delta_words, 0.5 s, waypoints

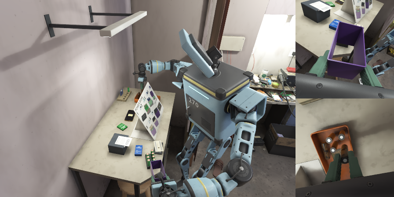R -61 846 1489, -1 100 0, 25 1 97, 17. L 53 831 526, -17 50 85, 98 1 18, 59. Base. Camera 973, 0 55 84, 100 1 0

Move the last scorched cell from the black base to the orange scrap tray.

R left 1 down 61 near 1 tipaway 0 open 15 L up 1 cw 1 close 9 B500500500
